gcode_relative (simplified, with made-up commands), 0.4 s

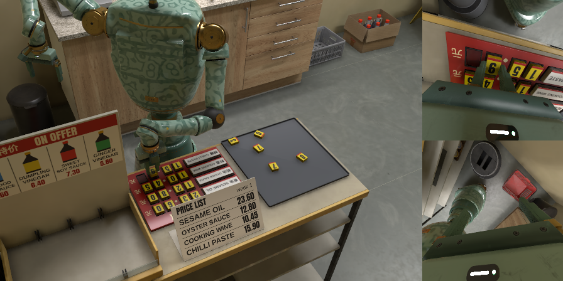R 273 -388 1100, 0 0 -100, 0 -100 0, 110. L 429 88 847, 0 0 -100, -64 76 0, 29. Base. Camera 1574 554 2140, -72 -15 -68, -22 97 3

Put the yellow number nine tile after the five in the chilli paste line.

T2 G91 G1 X1.5 Y-0.6 Z-9.3 A0.0 B0.0 C0.0 S0.0
